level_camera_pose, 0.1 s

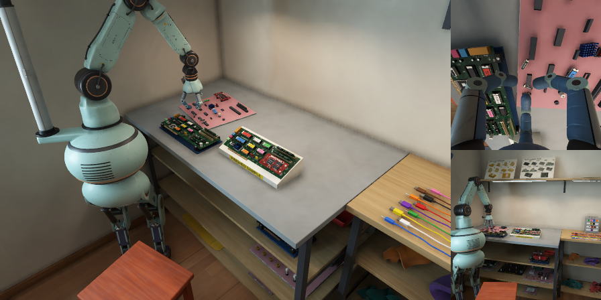R -198 735 1504, 0 100 0, 100 0 8, 28, tips 0 -24 138, 18 10 132, -18 11 132. Base. Camera 805, -3 55 83, 100 6 0
R451684626500600500600500508028t500500500i500500500m500500500 B500500500

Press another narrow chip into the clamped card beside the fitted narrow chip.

R450684626500600500597500523017t500508495i497498500m503498500
